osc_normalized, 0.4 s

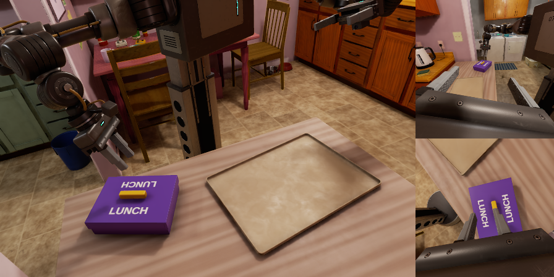R 310 -548 165, 29 26 -92, 68 -74 1, 37. L 492 82 348, -30 -95 -12, -90 32 -29, 110. Camera 833 -685 562, -63 49 -60, 67 73 -12

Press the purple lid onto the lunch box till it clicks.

[-0.027, 0.031, 0.075, 0.000, 0.000, 0.000, 0.32, 0.000, 0.000, 0.000, 0.000, 0.000, 0.000, -1.00]
